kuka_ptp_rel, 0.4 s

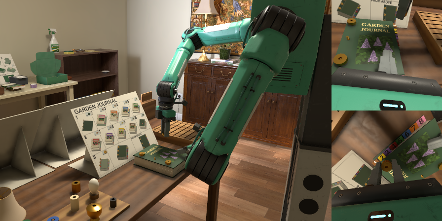R joints 82 27 -123 103 -108 56 -139, 484 -113 115, 0 1 -100, -68 73 0, 24. L joints 23 25 -95 104 -46 -62 -90, 391 -37 70, 81 -39 -43, -44 -90 -1, 0. Torso joints 797. Base. Camera 131 1123 612, 26 -92 -29, -96 -28 3

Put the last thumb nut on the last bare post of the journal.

R: PTP_REL {A1 -2.11, A2 -13.29, A3 1.01, A4 -8.45, A5 3.40, A6 0.91, A7 -10.54}
R: GRIP(0.0)
L: PTP_REL {A1 -0.13, A2 -0.04, A3 -0.06, A4 -0.34, A5 -0.29, A6 0.13, A7 0.29}
